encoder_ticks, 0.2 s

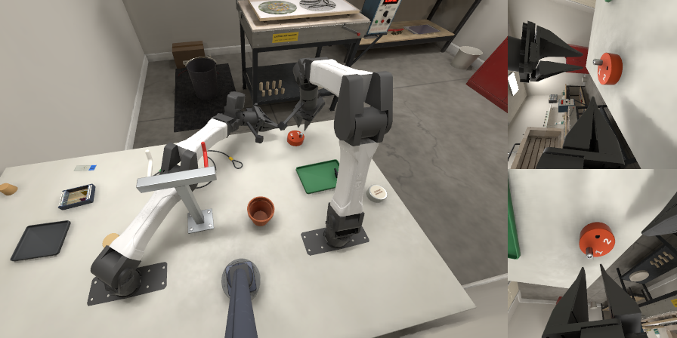R joints -1 25 83 59 106 49, 470 -325 902, 21 -29 -93, 79 61 -1, 26. L joints 38 83 19 10 46 72, 508 -237 885, 9 -96 -27, 2 27 -96, 0. Camera -88 -15 1456, 58 -12 -81, -21 -98 0
2034,2328,2990,2724,3257,2608,26,2479,2996,2268,2158,2567,2862,0

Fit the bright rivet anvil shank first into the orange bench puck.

2035,2325,3018,2704,3267,2629,26,2479,2992,2284,2149,2567,2862,0
